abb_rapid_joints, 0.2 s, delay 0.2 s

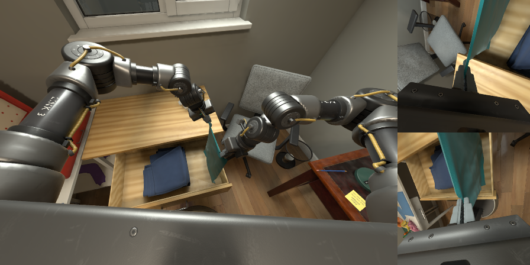R joints 80 33 -91 132 -66 -14 166, 383 -90 378, 3 41 -91, 31 -87 -39, 4. L joints 94 10 -110 90 -46 -4 5, 575 -23 376, 20 -39 -90, -21 88 -43, 3. Torso joints 833. Base. Head 3 54. Camera 123 4 894, 58 3 -81, 5 -100 0
T_ROB_R: MoveAbsJ [80.5,33.1,-90.6,132.1,-66.4,-14.5,166.4], vmax, fine, tool0;
T_ROB_R: g_MoveTo 4.0;
T_ROB_L: MoveAbsJ [93.7,10.2,-109.6,89.9,-46.2,-4.2,4.6], vmax, fine, tool0;
T_ROB_L: g_MoveTo 3.0;
Set_torso [833.2];
Set_base [0.0,0.0,0.0];
Set_head [3.0,54.3];

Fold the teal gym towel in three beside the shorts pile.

T_ROB_R: MoveAbsJ [83.0,34.9,-89.1,131.3,-66.9,-9.5,165.1], vmax, fine, tool0;
T_ROB_R: g_MoveTo 5.9;
T_ROB_L: MoveAbsJ [93.8,8.4,-109.7,87.1,-45.8,-4.4,3.1], vmax, fine, tool0;
T_ROB_L: g_MoveTo 0.5;
Set_head [2.8,54.4];
